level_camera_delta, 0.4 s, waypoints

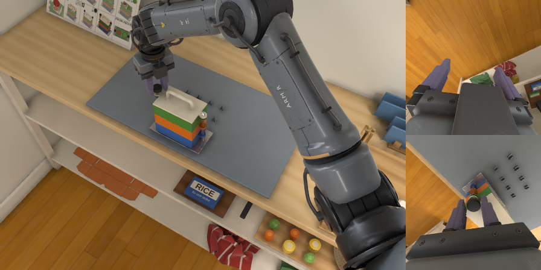R -111 772 698, 0 100 0, 87 0 50, 32. L -18 962 -24, 0 100 0, -32 0 95, 94. Base. Camera 1794, 2 82 57, 100 -2 0

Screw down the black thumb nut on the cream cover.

R500500500500500501488 L500500500 B500500500
